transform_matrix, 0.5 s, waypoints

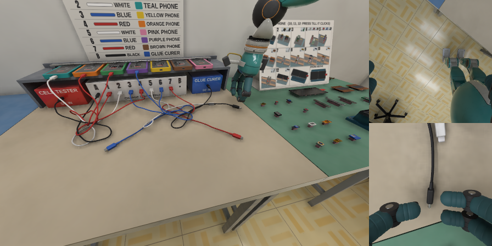R 312 -484 43, 5 4 -100, 62 -78 0, 21, tips 0 -19 129, 12 18 131, -12 18 131. L 346 331 490, 0 0 -100, 0 -100 0, 126, tips 0 75 145, 12 -74 147, -12 -74 147. Base. Head -46 39. Camera 168 -61 254, 54 -56 -63, -72 -70 0
right matrix: 0.783 0.621 0.046 0.312 0.620 -0.784 0.039 -0.484 0.060 -0.002 -0.998 0.043; gripper: 0.021; thumb: 0.000 -0.019 0.129; index: 0.012 0.018 0.131; middle: -0.012 0.018 0.131
left matrix: 1.000 0.000 0.000 0.346 0.000 -1.000 0.001 0.331 0.000 -0.001 -1.000 0.490; gripper: 0.126; thumb: 0.000 0.075 0.145; index: 0.012 -0.074 0.147; middle: -0.012 -0.074 0.147
base: 0.000 0.000 0.000
head: -0.800 0.682

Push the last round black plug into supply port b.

right matrix: 0.820 0.550 0.160 0.318 0.540 -0.835 0.102 -0.480 0.189 0.003 -0.982 0.005; gripper: 0.020; thumb: 0.000 -0.020 0.130; index: 0.012 0.018 0.130
head: -0.798 0.682
